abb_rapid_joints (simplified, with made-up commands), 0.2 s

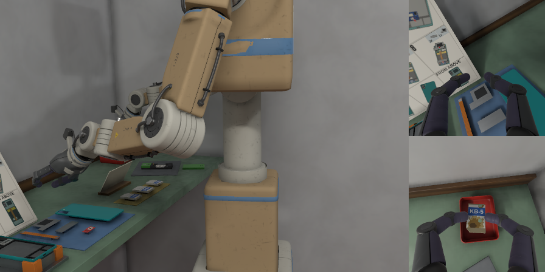R joints 22 12 16 59 -4 -47 97, 532 -490 61, 55 -22 -81, -37 -93 0, 27, tips 0 -23 131, 0 21 131. L joints 11 24 -43 92 0 -31 102, 479 133 109, 75 -35 -57, -57 -78 -26, 26, tips 0 22 146, 0 -21 146. Torso joints 695. Base. Camera -101 1196 456, 16 -97 -20, -99 -16 -3
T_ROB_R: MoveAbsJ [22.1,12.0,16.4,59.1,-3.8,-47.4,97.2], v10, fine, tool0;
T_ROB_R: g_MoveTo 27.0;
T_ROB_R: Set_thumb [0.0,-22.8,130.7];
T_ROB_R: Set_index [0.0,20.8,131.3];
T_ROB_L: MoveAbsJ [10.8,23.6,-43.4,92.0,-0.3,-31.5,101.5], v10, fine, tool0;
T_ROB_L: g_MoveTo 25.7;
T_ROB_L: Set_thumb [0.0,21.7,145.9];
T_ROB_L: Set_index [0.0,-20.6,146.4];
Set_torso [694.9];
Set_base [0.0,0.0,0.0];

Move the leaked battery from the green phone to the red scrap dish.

T_ROB_R: MoveAbsJ [22.7,12.2,16.5,56.1,-3.1,-44.8,97.2], v60, fine, tool0;
T_ROB_R: g_MoveTo 12.0;
T_ROB_R: Set_thumb [0.0,-3.8,119.2];
T_ROB_R: Set_index [0.0,-8.0,112.4];
T_ROB_L: MoveAbsJ [10.8,23.7,-43.4,92.0,-0.3,-31.4,101.5], v10, fine, tool0;
T_ROB_L: g_MoveTo 26.2;
T_ROB_L: Set_index [0.0,-20.5,146.4];
